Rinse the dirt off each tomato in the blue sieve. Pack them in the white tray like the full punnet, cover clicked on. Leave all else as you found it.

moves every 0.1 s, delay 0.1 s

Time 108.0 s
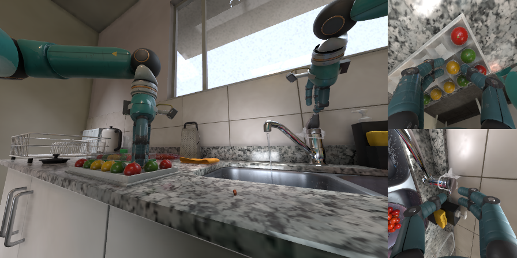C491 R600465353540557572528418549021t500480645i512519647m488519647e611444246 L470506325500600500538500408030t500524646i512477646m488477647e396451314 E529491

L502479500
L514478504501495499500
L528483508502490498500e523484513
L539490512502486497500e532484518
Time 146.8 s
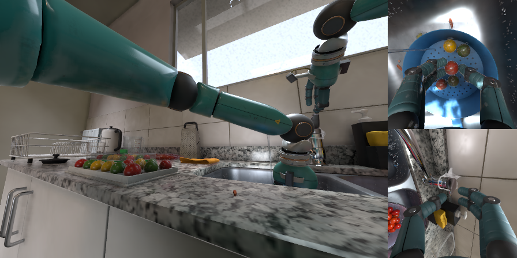C491 R600465353540557572528418549021t500480645i512519647m488519647e611444245 L565540346506596529564518425021t500520645i512482646m488481647e489461327 E529491

L495487531512507498500
L496493528509505498500
L498495519507504499500
L499497509
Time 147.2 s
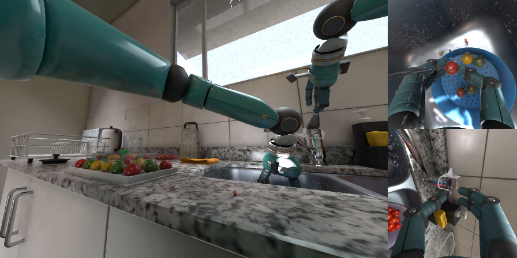C491 R600465353540557572528418549021t500480645i512519647m488519647e612444245 L563534357513589543558529424021t500520645i512482646m488481647e485458329 E529491

hold
hold
hold
hold
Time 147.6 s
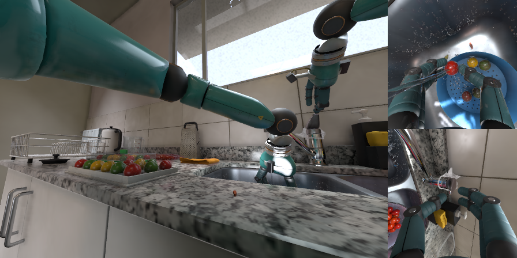C491 R600465353540557572528418549021t500480645i512519647m488519647e611444245 L563534359513588545557530424021t500520645i512482646m488481647e485458329 E529491

hold
hold
hold
hold
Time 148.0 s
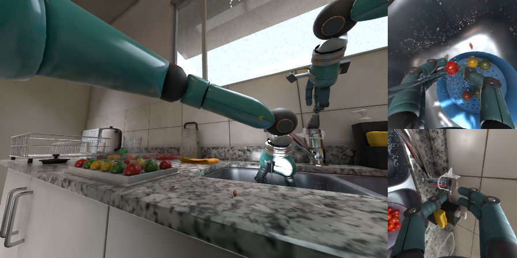C491 R600465353540557572528418549021t500480645i512519647m488519647e611444245 L563534359513588545557530424021t500520645i512482646m488481647e485458329 E529491

L492492496
L482483492
L472473488
L466468485
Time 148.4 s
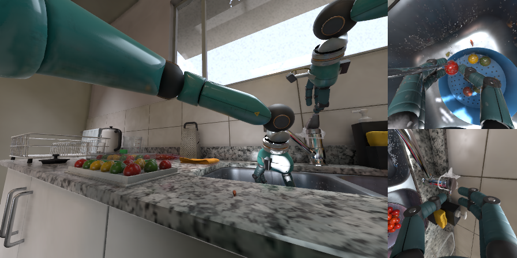C491 R600465353540557572528418549021t500480645i512519647m488519647e611444245 L559530357513588545557530424021t500520645i512482646m488481647e481455330 E529491

L463465483
L462465483t500495499i500503499m500505499
L462465483
L462465483t500494498m500506498e462476494
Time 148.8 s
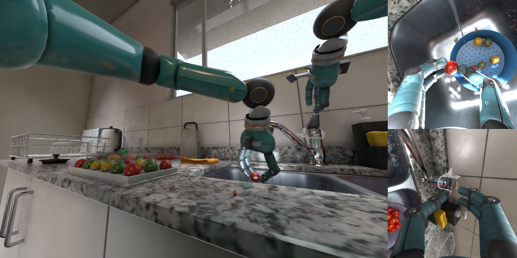C491 R600465353540557572528418549021t500480645i512519647m488519647e611444245 L542514349514588545557530424021t500520645i512482646m488481647e461441331 E529491

L460466483i500504499e460478492
L458469484t500494498e457483492
L455474487497500502500e453490492
L451480490494502503500e449496491
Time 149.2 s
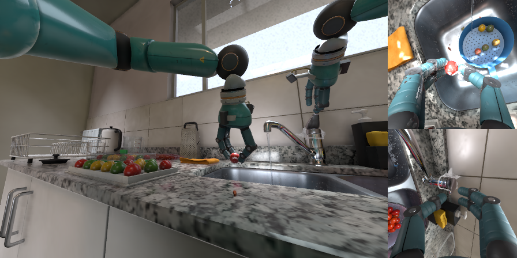C491 R600465353540557572528418549021t500480645i512519647m488519647e611444245 L524500342514588545557530423020t500519645i512483646m488481647e442434328 E529491

L448487492492503504500e446506492
L447492494490504504500e447516493
L446497496489504505500e448520491
L446499498490504505500
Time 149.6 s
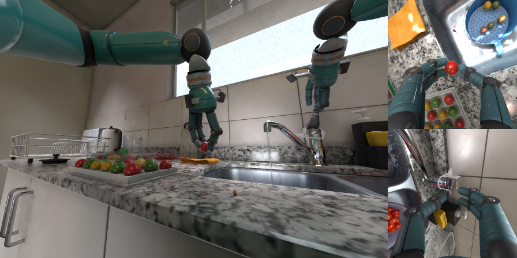C491 R600465353540557572528418549021t500480645i512519647m488519647e612444245 L502496338511594533551523417020t500519645i512483646m488481647e418439324 E529491

L446500498490504504500
L446500498490504504500
L446500498490504505500
L447500498490504505500
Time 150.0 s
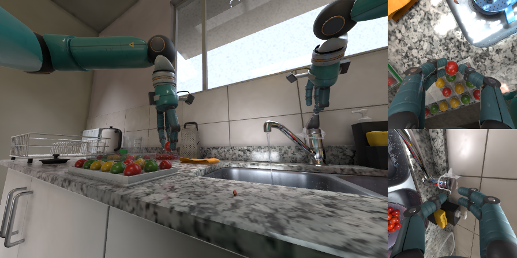C491 R600465353540557572528418549021t500480645i512519647m488519647e611444245 L481496337508598520546514412020t500519645i512483646m488481646e403446318 E529491

L448503498490503505500
L451506497490503505500
L461509498492503504500
L474509499495502502500
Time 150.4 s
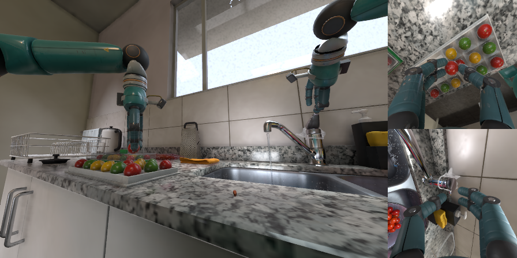C491 R600465353540557572528418549021t500480645i512519647m488519647e611444245 L459497335502600505540504409020t500519645i512483646m488481646e389454307 E529491

L488506500497501501500t500496499i500502499m500505499
L496502500
L500500500500500501500
hold
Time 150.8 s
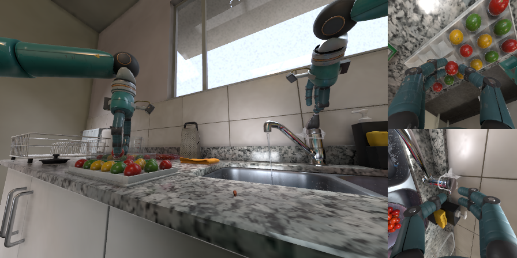C491 R600465353540557572528418549021t500480645i512519647m488519647e612444245 L452500335501600500538499408021t500519645i512483646m488481647e385456304 E529491

hold
L501506500
L501511500
L501513500
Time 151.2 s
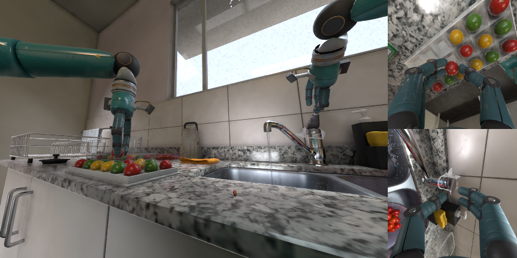C491 R600465353540557572528418549021t500480645i512519647m488519647e611444245 L452500335500600500538500408021t500520645i512483646m488481647e386456304 E529491

L501512500t500497499i500501500m500504499
L501509500t500499500m500501500
L501505500t500501500i500499500m500499500
Lt500502500i500498500m500498500
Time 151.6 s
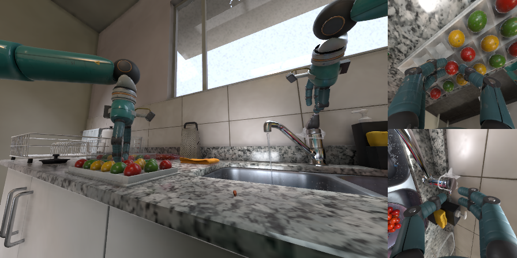C491 R600465353540557572528418549021t500480645i512519647m488519647e611444245 L452506335500600500538500408022t500520645i512482646m488481647e385456304 E529491

Lt500503500i500496500m500497500
Lt500503500m500497500
Li500497500m500497500
Li500498500
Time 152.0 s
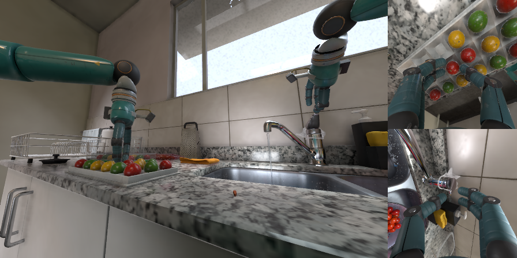C491 R600465353540557572528418549021t500480645i512519647m488519647e611444245 L452506335500600500538500408027t500523646i512479646m488478647e385456304 E529491

Lt500501500i500498500
L500498500
L500488500
L503478500500501500500
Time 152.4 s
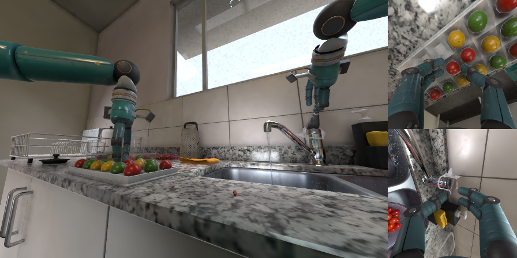C491 R600465353540557572528418549021t500480645i512519647m488519647e611444245 L452505335500600500538500408031t500524646i512477646m488476647e385456304 E529491

L520478500500502499500
L538484500500504497500
L550493499500505496500
L553498499500505496500e534480525
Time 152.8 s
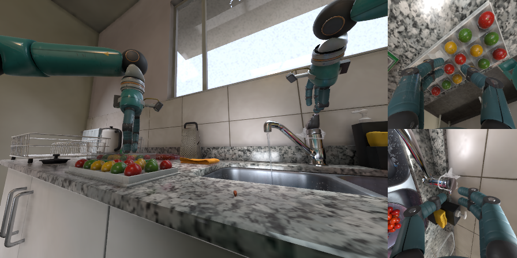C491 R600465353540557572528418549021t500480645i512519647m488519647e612444246 L461497335502600500535499406031t500524646i512477646m488476647e391453309 E529491

L554500499501505496500e536479523
L554499499501505495500e537482521
L554501499500505495500e539486520
L554501499500505495500e540488518
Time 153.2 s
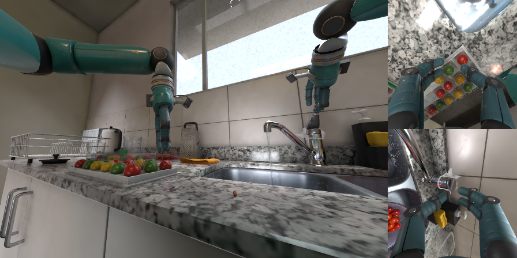C491 R600465353540557572528418549021t500480645i512519647m488519647e611444245 L484497334508600500528498404031t500524646i512477646m488476647e407445320 E529491

L553504499501506495500e540491516
L553508499501506495500e541495515
L551514500501505495500e540499514
L550520500500505495500e539503513
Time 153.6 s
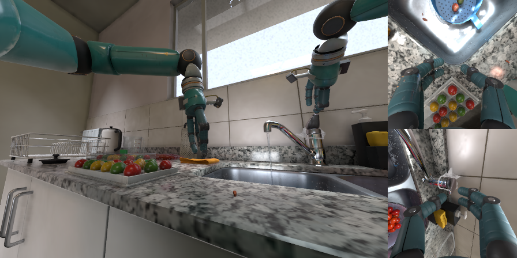C491 R600465353540557572528418549021t500480645i512519647m488519647e611444246 L507498334514599500519497402031t500524646i512477646m488476647e425440327 E529491

L547526500500506495500e537508512
L544531500501506495500e536510510
L543533499501505495500
L543533499501505495500
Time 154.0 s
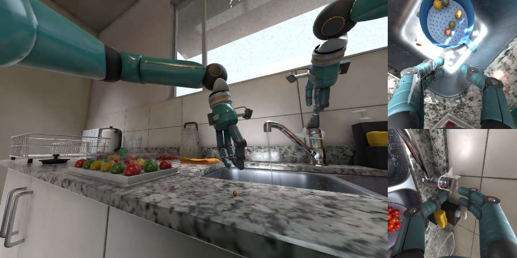C491 R600465353540557572528418549021t500480645i512519647m488519647e611444246 L528509334521598499511496401031t500524646i512477646m488476647e442443332 E529491

L542534499500506495500
L542533500500506495500
L541533500501505495500
L538531499501504495500
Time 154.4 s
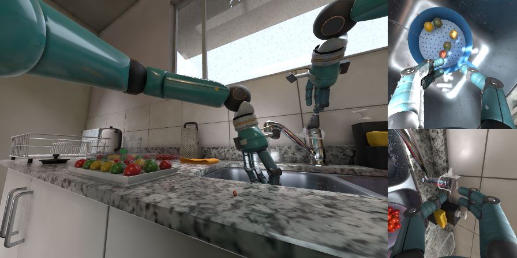C491 R600465353540557572528418549021t500480645i512519647m488519647e611444245 L547523334527596497503496400031t500524646i512477646m488476647e458452335 E529491

L531525499501504496500e526517499
L521517500501503497500e518510498
L511509500
hold
